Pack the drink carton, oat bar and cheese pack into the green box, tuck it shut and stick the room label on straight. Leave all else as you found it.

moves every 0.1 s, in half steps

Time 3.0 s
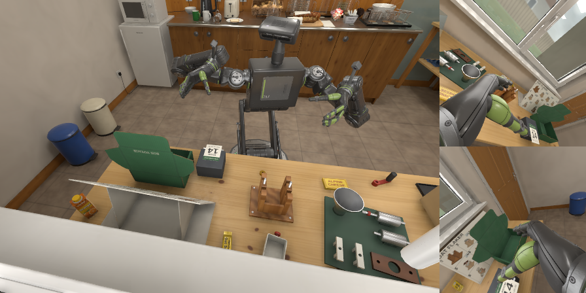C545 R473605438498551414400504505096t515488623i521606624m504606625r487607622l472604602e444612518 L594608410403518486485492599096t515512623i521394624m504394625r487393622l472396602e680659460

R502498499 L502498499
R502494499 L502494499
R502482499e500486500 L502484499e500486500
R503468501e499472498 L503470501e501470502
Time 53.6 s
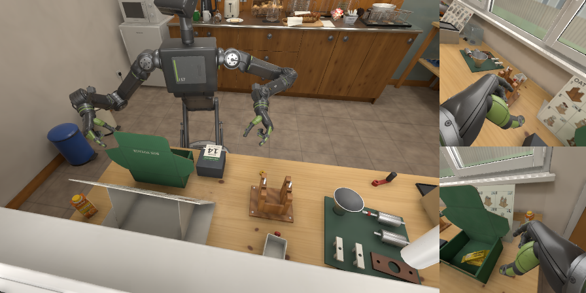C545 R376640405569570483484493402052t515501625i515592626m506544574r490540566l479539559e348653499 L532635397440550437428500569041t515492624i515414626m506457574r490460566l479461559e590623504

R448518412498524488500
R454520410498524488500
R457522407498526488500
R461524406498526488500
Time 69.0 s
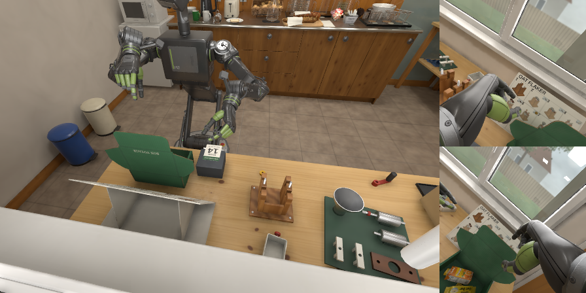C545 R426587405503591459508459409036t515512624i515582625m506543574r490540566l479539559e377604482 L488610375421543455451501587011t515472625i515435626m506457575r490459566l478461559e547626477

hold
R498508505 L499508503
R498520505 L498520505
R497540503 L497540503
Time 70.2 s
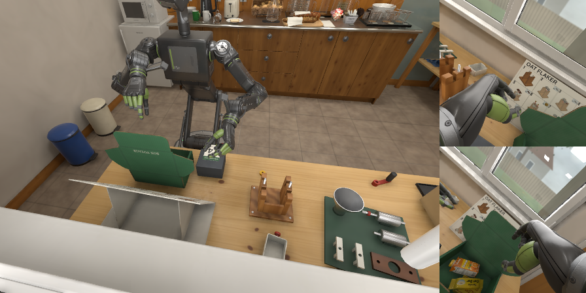C545 R425607405503591459507459409036t515512624i515582625m506543574r490540566l479539559e374619485 L487630375421542456451500587011t515472625i515435626m506457575r490459566l478461559e547635482

hold
hold
L499496503
hold
R497498503
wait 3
Rt504502500i500504500m500500501
Rt530518499i501516499m499499515r500499505l500500501
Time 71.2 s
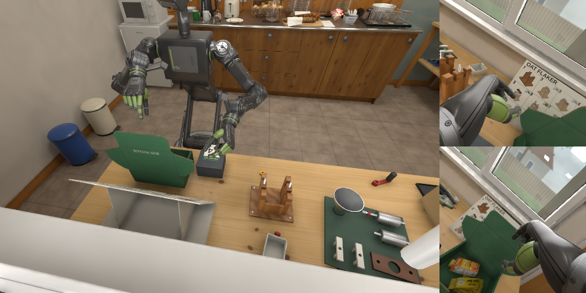C545 R425607405503591459507459409036t516512624i515583625m506543574r490540566l479539559e373619485 L487630375421542456451500587011t515472625i515435626m506457575r490459566l478461559e547635482

Rt550541486i505537491m498528545r499509535l499500516
Rt548561468i508547481m498581544r494551554l492520540
Rt518569456i509539477m499601513r493595530l484563537
Rt489555461i507523481m500575485r494588499l480577510
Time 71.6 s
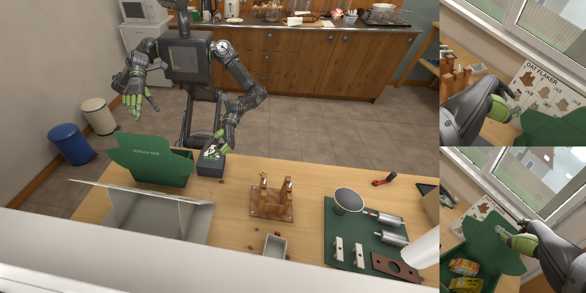C545 R425607405503591459507459409036t575573594i523632608m504617625r485590622l472562602e373619485 L487630375421542456451500587011t515472625i515435626m506457575r490459566l478461559e547635482

Rt481530480l487559485
Rt490509495i502505495m500510491r500514490l497525483
Rt495502500m500506494r500509491l501509492
R499502496i500501499m500505495 L498498505
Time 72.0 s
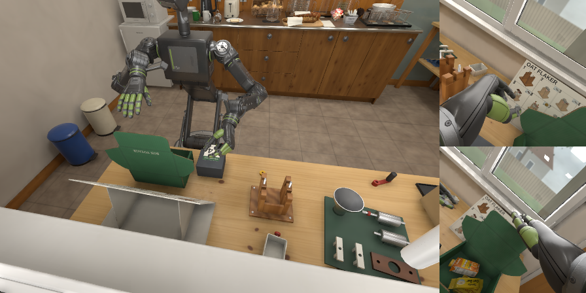C545 R425607405503591459507459409030t558602575i527643597m504650605r483641602l460621587e373619485 L487630375421542456451500587011t515472625i515435626m506457575r490459566l478461559e547635482

R501512485 L498500505
R505528466t500501499r500501499l500500499 L498502505500498500500
R508544449t500501499l500501498 L498502505
R506552451l500500499 L498500505
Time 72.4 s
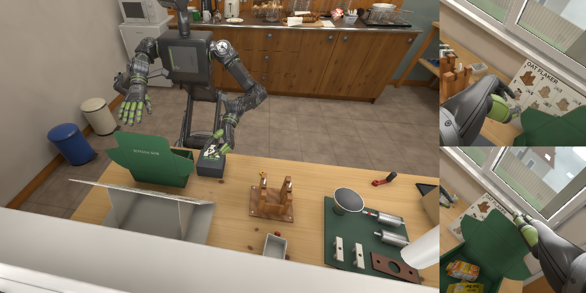C545 R426613397503591459507459409030t556604575i527643597m504653602r482645597l460623585e377620485 L487631375421542455450500587011t515472625i515435626m506457575r490459566l478461559e547636482

R507552470 L498498505
R502544495499500498500
R502530518
R503522533l500499501
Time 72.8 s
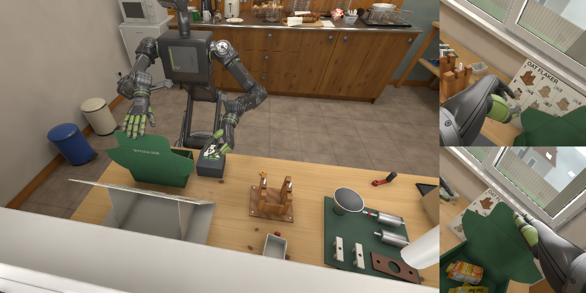C545 R428622394504591459507459409030t556604574i527645595m504653602r482645598l460624583e378625486 L487631376421542455450500587011t515472625i515435626m506457575r490459566l478461559e548636483

R504524541l500499501e483522512
R505532545i500497503l500499502
R506544549i500497504
R506558547i500497504l500498503
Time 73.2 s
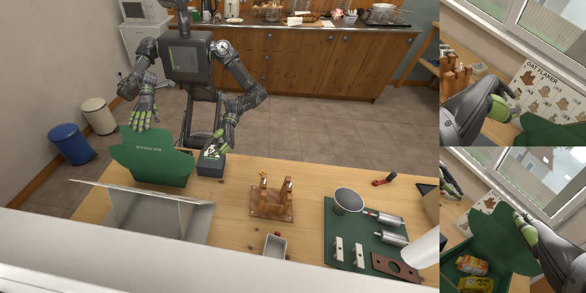C545 R429625404504589455507455411032t556604574i527647592m504655600r482647595l460627580e374631489 L487631376421542455450500587011t515472625i515435626m506457575r490459566l478461559e547636483

R501572540i500495507r500497503l500496505
R493586530i500495507l500495507
R489582517i500494507m501498503r500496504l500495506
R487566506i499496505m500499501r500499501l500496505
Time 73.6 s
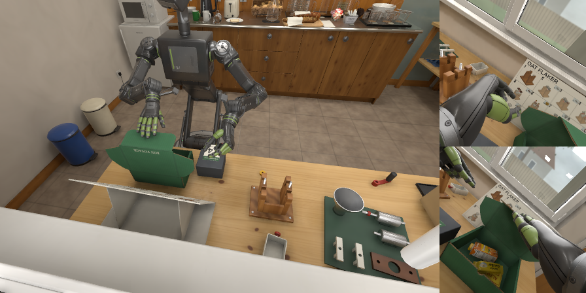C545 R429639410503590457507457410030t556604574i528645596m504654601r483645597l460623585e371641495 L487631376421542455450500587011t515472625i515435626m506457575r490459566l478461559e547636482

R490558497i499497504r500499502l500496504
R491550493i499496504l500500499
R492536490i499499500l500502498
R493518498505502496500i500502497m499497504r498497503l500503497 L497500499
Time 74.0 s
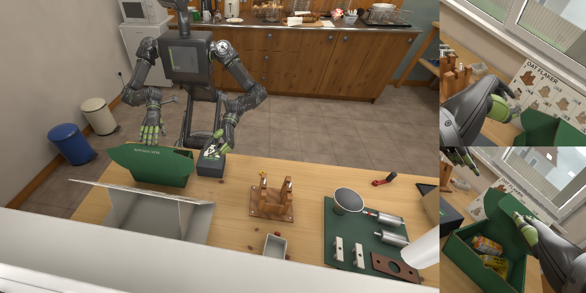C545 R428648408503590457508457410030t556604574i527640601m506657597r483646596l460622586e371644498 L487631376421542455450500587011t515472625i515435626m506457575r490459566l478461559e547636483

R496500514507504489500r498498502e495500504 L493500498
R499482534509506482500m498496505r498498503 L486502496
R501466552508510474500m498495506 L478506493
R503460563508512468500m498495506r499498502 L473510490
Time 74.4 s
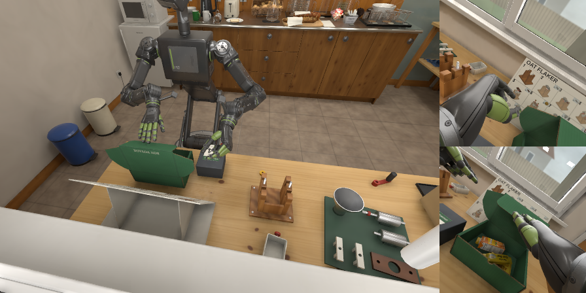C545 R429645415513591460499460408030t556604574i527643597m504654601r482645597l460623585e369646500 L484632374421542455451500587011t515472625i515435626m506457575r490459566l478461559e545637481

R501456563509512465500r500498502 L473512488
R496462554509512465500m500500501r500495505 L472514486
R488472540509512465500m501501498r500498501 L472512486
R478482527507512466500m501502497r500504494 L475510490
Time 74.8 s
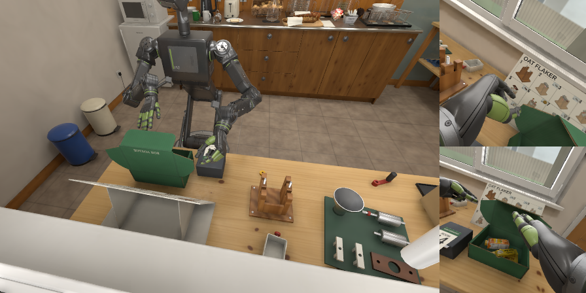C545 R429638426533587463481468407029t556604574i527643597m504652604r482638606l460623585e369651504 L479635371421542455451500587011t515472625i515435626m506457575r490459566l478461559e539638479

R467492516507512466500r500507492e486520526 L481506494
R463496509507512464500e483520529 L489500498e494496494
R462498507507514464500
R461496505505512466500
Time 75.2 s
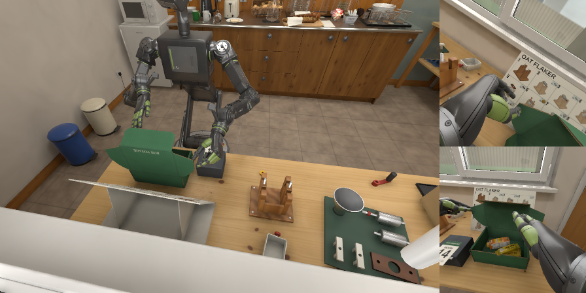C545 R423636429552577463464481409029t556604574i527643597m504653602r482642602l460623585e366656511 L476636369421542455450500587011t515472625i515435626m506457575r490459566l478461559e537638477

R463498502505512466500 L499500503
R460496495505512466500
R457494487507512466500
R454490478507512466500
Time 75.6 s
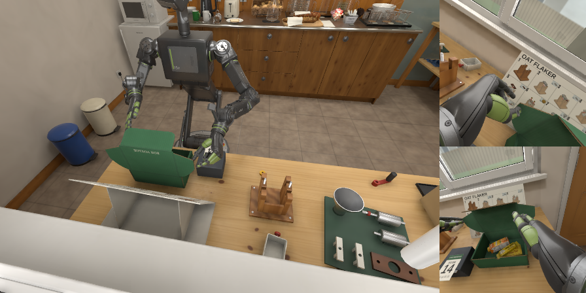C545 R415635427567563461453496412029t556604574i527643597m504653602r482642602l460623585e365660516 L476637369421542455450500587011t515472625i515435626m506457575r490459566l478461559e537638477

R454488471505512466500
R453488468505514466500
R453488468507514466500
R455488467505512466500
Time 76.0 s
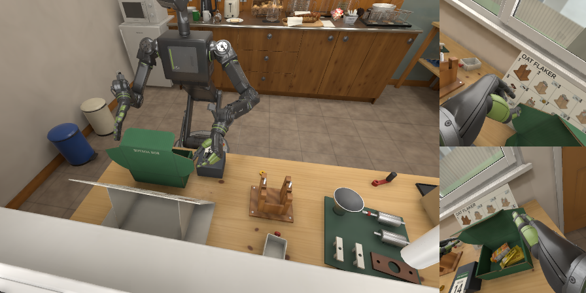C545 R405632420578546457446514417029t556604574i527643597m504653602r482642602l460623585e366660516 L476637369421542455450500587011t515472625i515435626m506457575r490459566l478461559e537638477

R456488464505512466500
R462490456506512468500
R472496444505512473500
R483502432502510476500
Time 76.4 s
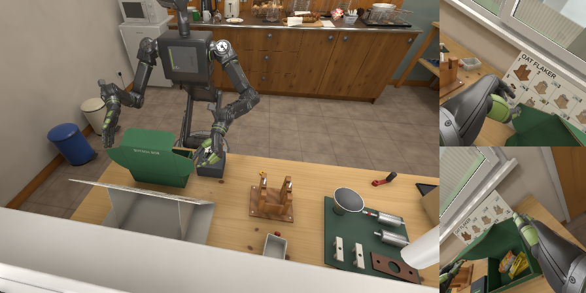C545 R397630409583529452445530422029t556604574i527643597m504653602r482642602l460623585e369658512 L476637369421542455450500587011t515472625i515435626m506457575r490459566l478461559e537638477

R494504426502508480500e506470462
R497504436503506484500e495466466
R495502455502506489500e493472475
R498500475e495482487
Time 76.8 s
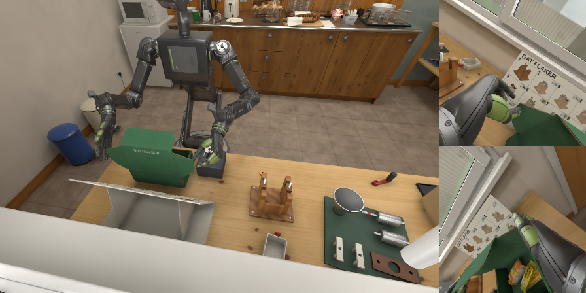C545 R396631395584519449446539425029t556604574i527643597m504653602r482642602l460623585e370652505 L476637369421542455450500587011t515472625i515435626m506457575r490459566l478461559e537638477

R499498492e496492495
hold
hold
hold
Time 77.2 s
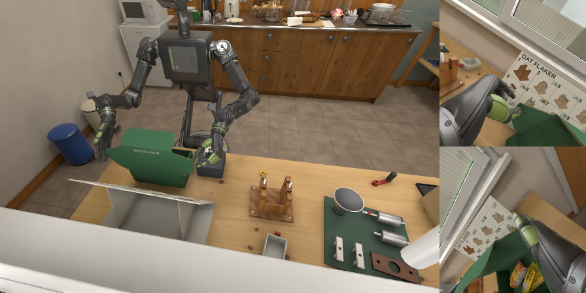C545 R396631393584519448446539426029t556604574i527643597m504653602r482642602l460623585e369651504 L476637369421542455450500587011t515472625i515435626m506457575r490459566l478461559e537638477

R498496501 L491498499
R498494501 L481498494
R503492501 L471498495
R510492503 L466498499
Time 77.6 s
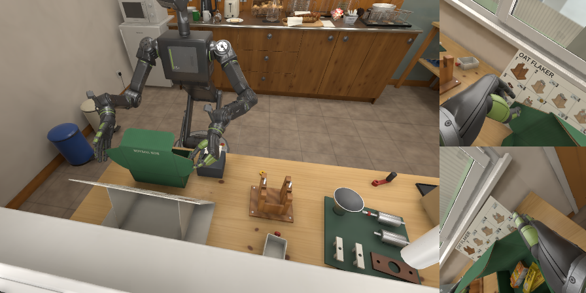C545 R396630393584519448446539426029t556604574i527643597m504653602r482642602l460623585e369651504 L471637368421542455451500587011t515472625i515435626m506457575r490459566l478461559e534639476

R515492507 L469498509500498500500
R517494513 L477498519500494500500
R517496519 L486498528500488500500
R519498525r500503496 L493498534500484500500
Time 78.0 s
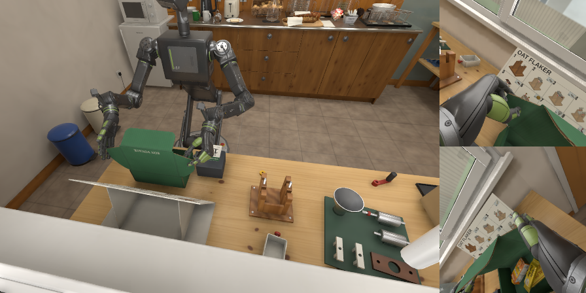C545 R400629396583519448445539426029t556604574i527643597m504653602r483643600l460623585e370652505 L467637372424542450445500583011t515472625i515435626m506457575r490459566l478461559e531642477

R523498530 L494498538500480500500
R526498533r500502496 L490498539500476500500
R527496535 L486498539500472500500
R533496533r500500498e495512516 L480498539500470500500e460526507
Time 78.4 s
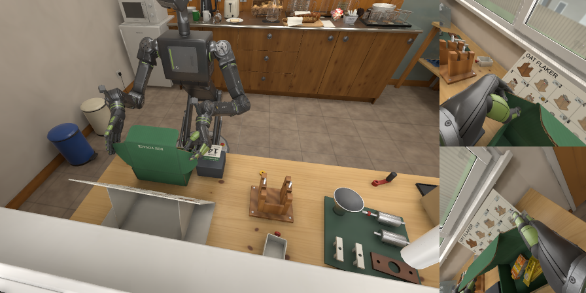C545 R404629403583520447444539427029t556604574i527643597m504653602r482648594l460623585e371656509 L467637379436543436429500571013t515472625i515432626m506456575r490459566l478461559e526649480

R537496527499498496500r500499500e487506513 L471498538498470501500m500500499
R539496522500498494500r500496503e499508509 L465498533498472501500i501503499
R537494517501500489500r500495503e514508504 L463500528500472500500i501504499
R535488509499502485500r500495503e511504501 L464502523502472499500i501506499
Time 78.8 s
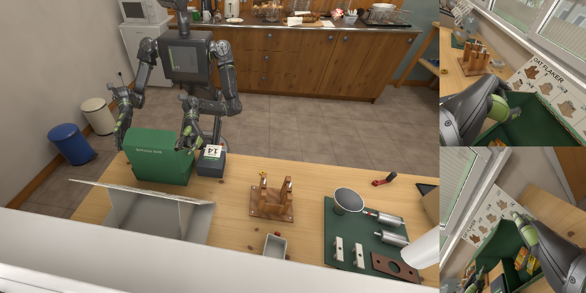C545 R412629407583516446445542428029t556604574i527643597m504653602r482646596l460623585e371658511 L462637385452542423415500553015t515472625i515429626m506456574r490459566l478461559e515653481

R528478501499504484500r500498499e500496494 L462502519502472499500i501508499
R519472500501504485500r500500499e502492489 L461500516500474500500i500509498
R514468497501506485500e502488487 L462498513499478498500i500510498
R516470497499504485500r501498503e497486486 L468498511500482500500t500495500i500506499
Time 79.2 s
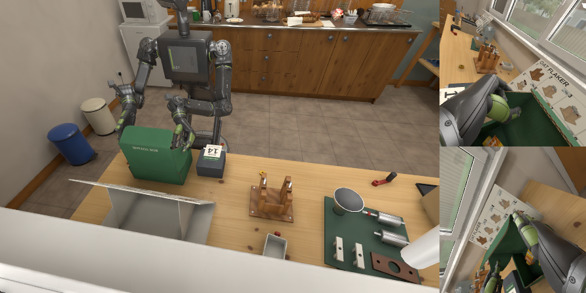C545 R415623406581508442446548431030t556604574i527643597m504654600r481648591l460623586e372657509 L456637388468542415407500536014t515472625i515430626m506457573r490459566l478461559e502653479

R514476497499502490500r501496505e499490490 L475500508500486500500i500503500
R509484497499502492500r502495507l500501499e506494492 L482500504502492499500t500495500
R508490499m500498503 L490500501502496499500t500495500
R506494500r502494508l500501498 Lt500495500
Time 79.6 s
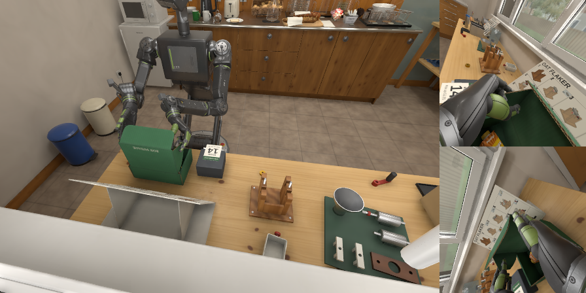C545 R416621405580504440447551432030t556604574i527643597m504655600r482649591l460622586e372655508 L453637389473542413404500529008t515466625i515429626m506457574r490459566l478461559e496652479

Rm500498503r502494509l501500500 Lt500495500
Rr502494509l500501498 Lt500495500
Rm500498503r502492509 Lt500495500
Rm500498502r501493508 Lt500495500
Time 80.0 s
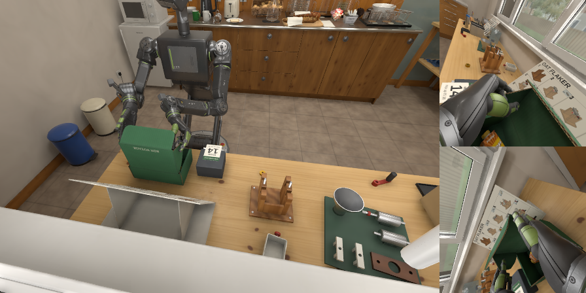C545 R416621405580504440447551432030t556604574i527643597m505654602r483648594l460621586e372655508 L453637389473542413404500529002t515460625i515429626m506457574r490459566l478461559e496652479

Rm500497503r501493508l500502497 Lt500497498i501510498
Rm499497503r501494507l500503497 Lt501493496i502516496m500500498r500500498l501500498
Rm499499500r501493508 Lt501488494i503520494m500500497r500500497
Rl501503497 Lt501489495i503517495m500500497l501500497
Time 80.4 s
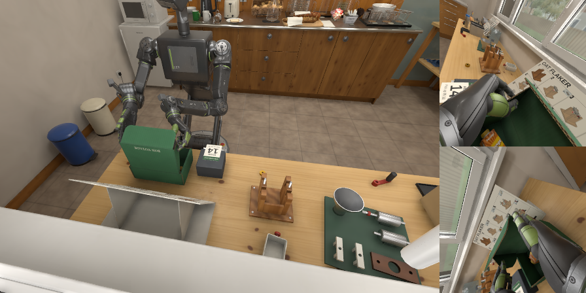C545 R416621405580504440447551432029t556604574i527643597m505652603r483647594l460622586e372655508 L453637388473542413404500530000t516453622i516438624m506456571r490460564l479461558e496652479

Rr500492509 Lm500500497r500500497
Li502513496m500500497r500500497l500500498
R505496502m500501500r500492510 L497498503m500500497r500500497l500500498
R506496504r500491510l501502498 L496498506m500500497r500500497l500499498
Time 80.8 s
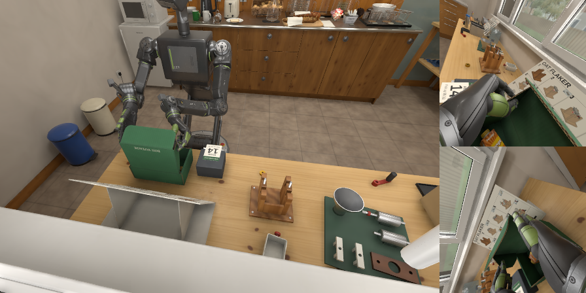C545 R417621405580504440447551432029t556604574i527643597m504653602r483648594l460622585e372655508 L453637388473542413404500529000t517453622i516438625m507456568r490460560l479460555e496652479

R507498508r500490511 L493500509m500500497l500499498
R508500512r500491510 L491504511m500500497r500499497l500499498
R510504518r500490511l501503497 L493508517
R510506522499498496500r499489511 L496512525m500499498l500499498
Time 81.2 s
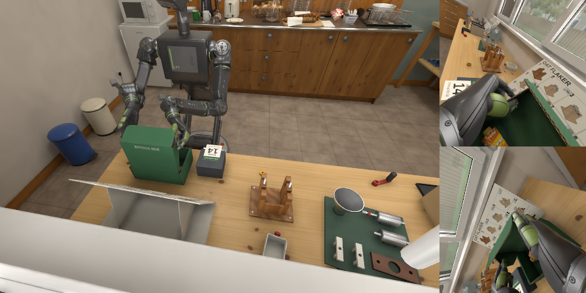C545 R418622408580504441447551432030t556604574i527643597m504654602r483642601l461625583e372657509 L452639391473542413404500529000t517453622i516439625m507456564r491459557l479459552e495653480

R507510525r500492508l500499500 L501516527r499499499
R505512528499500496500r500493506l499498502 L503520527
R505516528 L503526527
R505518528r500499501 L505530526r500499499
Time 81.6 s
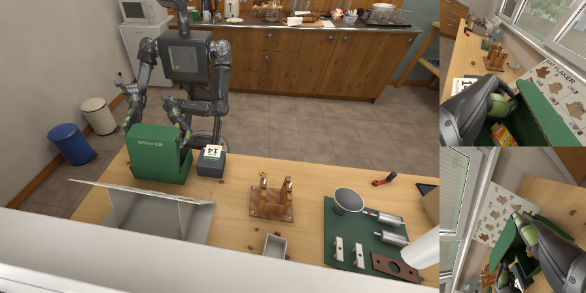C545 R419626414580502440448552432029t556604574i527643597m504654602r483637605l460623585e373661514 L453643397473542413404500529000t517453622i517439625m507455563r490458557l478459551e497657483

R505522528501498502500 L506532523
R505524526499496504500r500501499 L507534521
R504526524498496507500r500502498 L508534516e517514513
R503526520499494509500r500502498 L507532514
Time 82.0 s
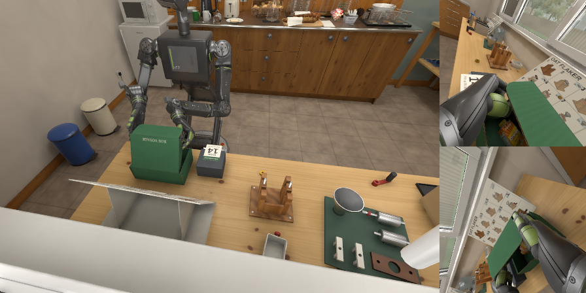C545 R420632419581506442447549431029t556604574i527643597m504654602r483641601l460623585e372665520 L454648401473542413404500529000t517453622i517440624m507455563r490457556l478458551e500661487

R503520516499494509500 L507526508
R501512510500496506500 L504518505
Rr500500499
R501500502r500501499
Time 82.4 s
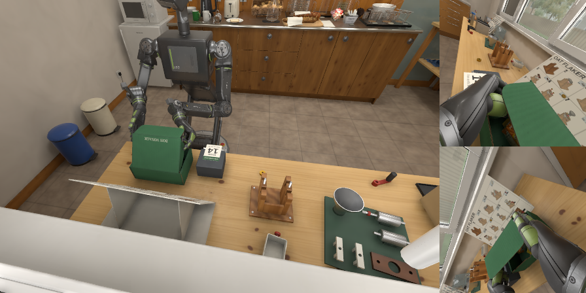C545 R420634421582509444447547429029t556604574i527643597m504654602r482643599l460623585e369665522 L455651402473542413404500530000t517453622i517440624m507455563r490457556l478459551e502662489

Rr500501499
hold
Rr499500500
Rr500500499
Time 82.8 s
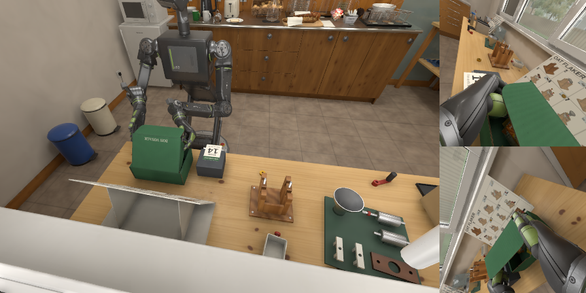C545 R420634421582509444447547430030t556604574i527643597m504654602r482645598l460623585e369665522 L455651402473542413404500530000t517453622i517440624m507455563r490457556l478459551e502662489

R504500499r500499500
Rr500500501
Rr500500501
Rr500499501
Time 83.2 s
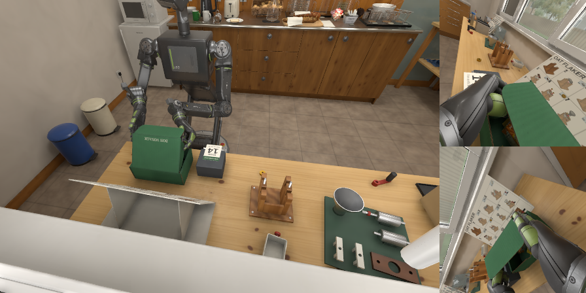C545 R420634421582509444447547430030t556604574i527643597m505654602r482645598l460623585e370665522 L455651402473542413404500530000t517453622i517440624m507455563r490457556l478458551e502662489

Rm500499500r500496504
Rr500500499
hold
Rr500502496
R497496499501498502500r500502496
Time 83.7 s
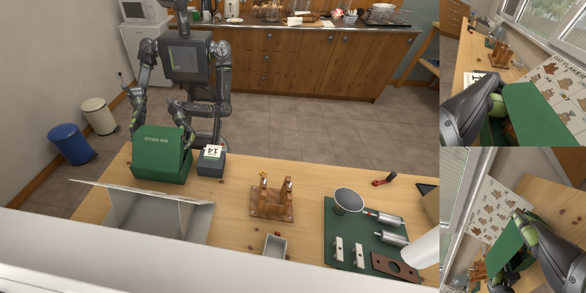C545 R420635421582509444447547429029t556604574i527643597m505653602r482643600l460623585e370665522 L455651402473542413404500530000t517453622i517440624m507455563r490457556l478459551e502662489

R489492491500494506500r500502495
R476484481502490512500
R467474467504484518500r500501496e450444458
R468466456506480523500r500500499e451428443
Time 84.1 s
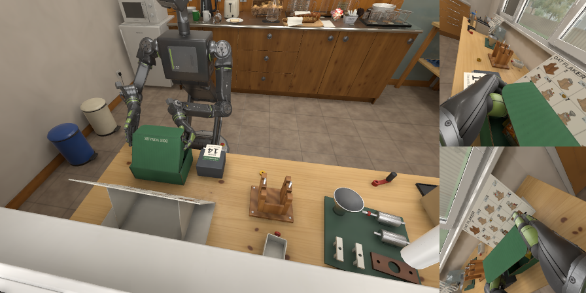C545 R415632417585517451449544426029t556604574i527643597m504653602r482645596l460623585e363658517 L455651402473542413404500530000t517453622i517440624m507455563r490457556l478459551e502662489

R474460448507478527500r500498503e468422433
R486460448507478527500r500499503
R499462449507478527500r500499503 L500504500
R516472461507478527500r500501500
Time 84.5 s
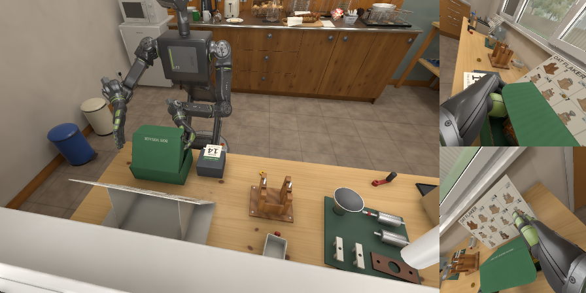C545 R412624406587536467454538420029t556604574i527643597m504653602r482644598l460623585e359641502 L455651402473542413404500529000t517453622i517440624m507455563r490457556l478459551e502662489

R535482473507478527500r500501499
R550492485507478527500
R559498492505478528500
R564504495507478527500
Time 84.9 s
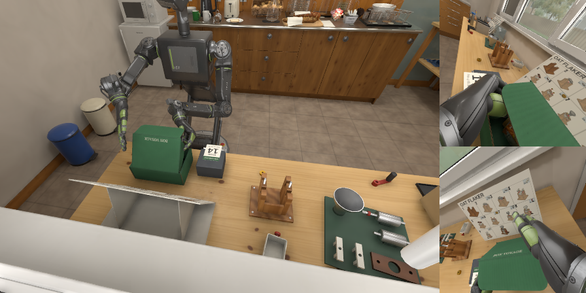C545 R421623402582555484461534414029t556604574i527643597m504653602r482645597l460623585e366629492 L455651402473542413404500529000t517453622i517440624m507455563r490457556l478459551e502662489

R567508498507478527500
R568514502507480525500
R570520506506480523500
R564520508505482521500 L500504500t500495498i501506498
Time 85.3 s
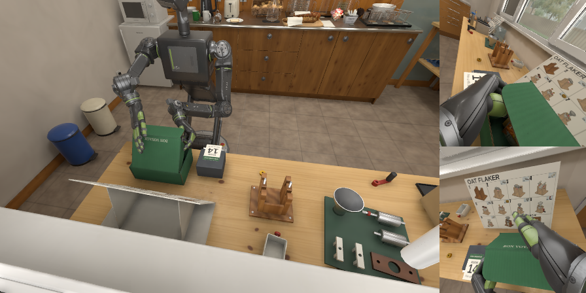C545 R436627403571570501469532410029t556604574i527643597m505653602r482645597l460623585e377622485 L455651402473542413404500529000t517453622i517440624m507455563r490457556l478459551e502662489

R549518508504486518500 L502504499t501500500i500501500
R535516509501492510500 L504504501t500502500i500498500
R522512509 L505504502501502497500t500504500i500496500
R511506509 L506502506499504498500t499513501i500494500m500501503r500501502l500501501
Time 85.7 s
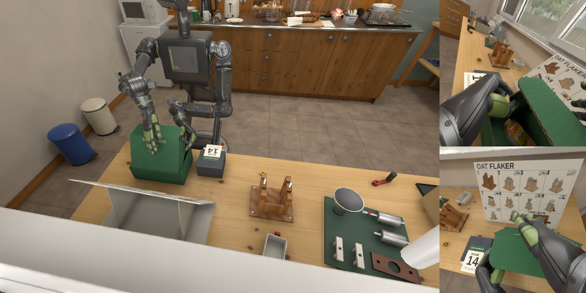C545 R444631404564576507472531409029t556604574i527643597m505653602r482645597l460623585e383620483 L456652402473542414405500530000t518456622i517437624m507455563r490457556l478459551e503663489

R510504509500500500500 L508498512t498514502i499492501m500500506r500503503l500501504
R509504507 L510496522500504500500t498512502m500501507r500502506l500501503
R506504506 L512492534500506500500t499507501i499500500m500500506r500501504l501501505
R504502505 L510490547500508500500i499504500m500500505r500500503l501501504e527510516
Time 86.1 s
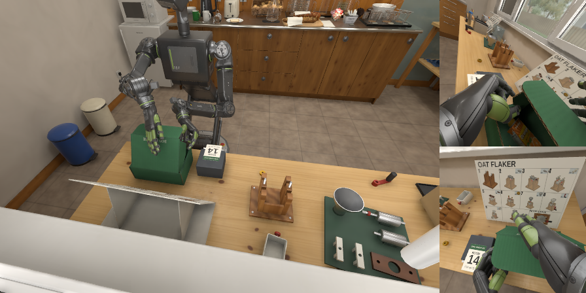C545 R446632405564577507472531409029t556604574i527643597m505653602r482645597l460623585e383621483 L458652407470542415406500534012t516470624i516430625m507456571r490460561l478460555e507665492

R502502506 L503488558500510500500t499502500r500500502l501501504e530510519
Rl501499501 L496484567500516500500t499499500i499504500r500500504e527512522
L489480573502520499500i500501500e525512523
R501500504 L482474570504522499500t501493499i501506499m500500499r500499501e518506515
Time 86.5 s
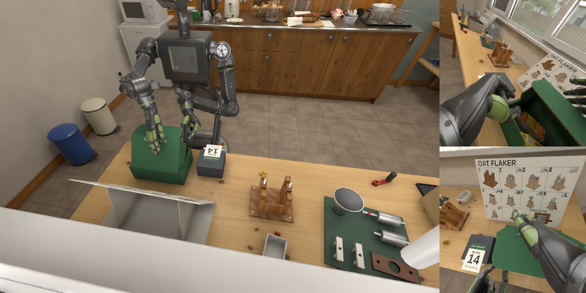C545 R446633406564577507472531409029t556604574i527643597m504653602r482645597l461623585e383622484 L457649421460543419410500544010t515471624i515434625m507456574r490460565l479461559e514667497

R502502506 L476462559503524497500t500499500i500503500m500500501r500500501e506498500
R500502506 L470448542505526496500t501493498i501509498m500500499r500500499l500500499e494490483
R500502506 L465436527505526496500t500499500i500501500m499500501r500500501l500500501e477482465
R500504506l499500501 L461434509507524495500t500503501i500498501e466474457
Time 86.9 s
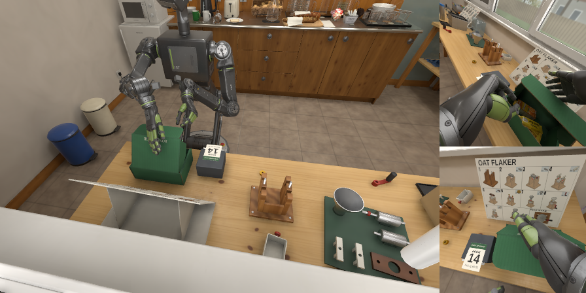C545 R446633406564577507472531409029t556604574i527643597m505653602r482645597l461622585e383622484 L451638431447547429420500560001t516465623i516441624m506456573r490460565l479461559e512665494

R501504508 L459442493509520495500m500500501l500500501e461468454
R501502508 L460458476508516493500e464468457
R501502508l500498503 L461480461506512494500e469472464
R502502506l500497503 L467492459504506494500
